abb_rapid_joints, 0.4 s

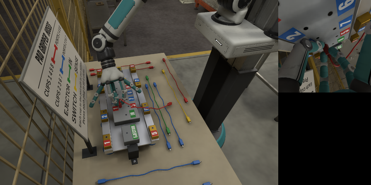R joints -7 59 79 52 58 -128, 652 246 116, -11 67 -74, -13 73 67, 15, tips 0 -14 147, 113 -37 129, 11 12 147, -11 11 147, -112 -37 129. Torso joints 806. Base. Camera 678 719 668, -16 -67 -73, -97 23 1
MoveAbsJ [-7.2,58.6,78.8,52.4,58.3,-128.1], vmax, fine, tool0;
g_MoveTo 14.9;
Set_thumb [0.0,-14.4,146.6];
Set_index [112.5,-36.7,129.3];
Set_middle [11.1,11.7,147.1];
Set_ring [-10.9,11.5,146.9];
Set_little [-112.4,-36.8,129.4];
Set_torso [806.2];
Set_base [0.0,0.0,0.0];

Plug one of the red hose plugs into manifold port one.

MoveAbsJ [-7.5,60.0,78.3,52.6,57.5,-128.4], vmax, fine, tool0;
g_MoveTo 24.2;
Set_thumb [0.0,-14.0,146.7];
Set_index [112.6,-36.7,129.2];
Set_middle [-27.9,1.8,122.1];
Set_ring [27.1,2.5,123.9];
Set_little [-112.7,-36.9,129.1];
Set_base [-0.2,-0.1,0.0];
